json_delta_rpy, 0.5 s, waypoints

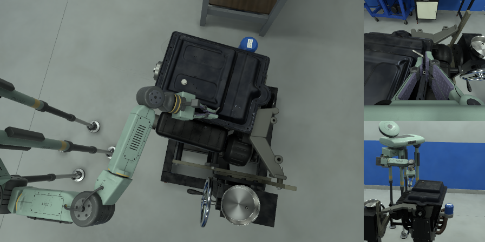R 392 734 1029, 54 62 -57, 75 -66 -1, 4. Camera 476 552 1885, -14 9 -99, 56 83 0

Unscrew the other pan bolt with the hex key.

{"arm": {"position": {"x": -4.4, "y": 1.4, "z": -0.1}, "rotation": {"roll": -0.5, "pitch": -0.3, "yaw": -30.0}, "grip": 0.00}}
